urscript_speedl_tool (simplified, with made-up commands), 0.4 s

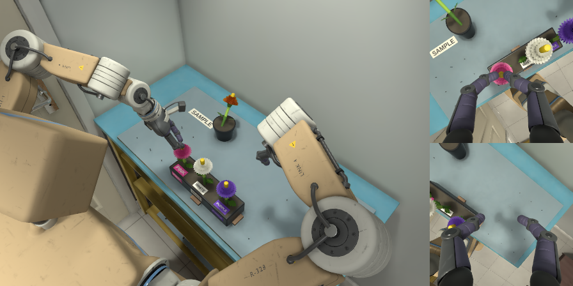R 147 673 470, 6 94 34, 98 0 -19, 60, tips 0 -39 146, 0 38 146. L -131 724 595, 37 93 9, 25 0 -97, 7, tips 0 12 146, 0 -12 147. Base. Camera 917, -3 78 63, 100 4 0

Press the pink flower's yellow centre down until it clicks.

right: speedl(in_tool([0.000, 0.000, 0.000, 0.00, 0.00, 0.00]), a=5)
right: rq_move(133)
right: set_thumb([0.000, 0.000, 0.000])
right: set_index([0.000, 0.000, 0.000])
left: speedl(in_tool([-0.001, -0.001, 0.004, 0.00, -0.43, 0.01]), a=5)
left: rq_move(255)
left: set_thumb([0.000, -0.014, -0.002])
left: set_index([0.000, 0.015, -0.003])
set_base([0.000, 0.000, 0.000])
